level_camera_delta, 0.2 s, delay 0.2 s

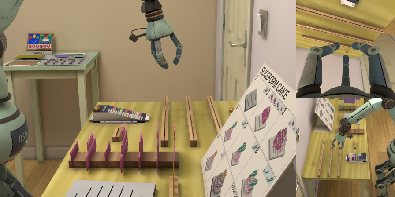R 61 268 1383, 26 97 -2, 33 -6 94, 36, tips 0 -26 147, 23 13 147, -22 13 146. Base. Camera 463, -1 27 96, 100 2 0

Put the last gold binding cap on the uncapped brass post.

R545483506490467494500i500500499m500500500 B500500500
